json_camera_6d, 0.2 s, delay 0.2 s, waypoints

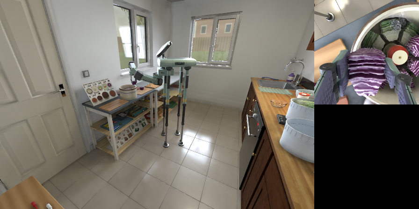R -332 -326 1873, 6 94 34, -83 24 -51, 52. Base. Camera 1467, -1 -91 -41
{"arm": {"position": [-0.332, -0.326, 1.873], "rotation": [0.556, 0.253, -0.791, -0.829, 0.240, -0.506], "gripper": 0.052}, "base": [0.000, 0.000, 0.000]}

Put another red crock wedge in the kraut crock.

{"arm": {"position": [-0.388, -0.291, 1.800], "rotation": [0.468, 0.277, -0.840, -0.883, 0.196, -0.427], "gripper": 0.040}, "base": [0.000, 0.000, 0.000]}
